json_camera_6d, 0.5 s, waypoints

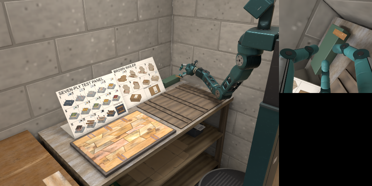R 356 -174 2031, -51 12 85, 35 93 8, 34, tips 0 -25 152, 22 13 153, -22 13 153. Base. Camera 867, -3 -90 -44
{"arm": {"position": [0.356, -0.174, 2.031], "rotation": [0.788, -0.340, 0.514, 0.350, 0.933, 0.080], "gripper": 0.034, "thumb": [0.000, -0.025, 0.152], "index": [0.022, 0.013, 0.153], "middle": [-0.022, 0.013, 0.153]}, "base": [0.000, 0.000, 0.000]}

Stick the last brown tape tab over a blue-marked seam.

{"arm": {"position": [0.303, -0.122, 2.014], "rotation": [0.727, -0.349, 0.591, 0.400, 0.915, 0.048], "gripper": 0.034, "thumb": [0.000, -0.025, 0.152], "index": [0.022, 0.013, 0.153], "middle": [-0.022, 0.013, 0.153]}, "base": [0.000, 0.000, 0.000]}
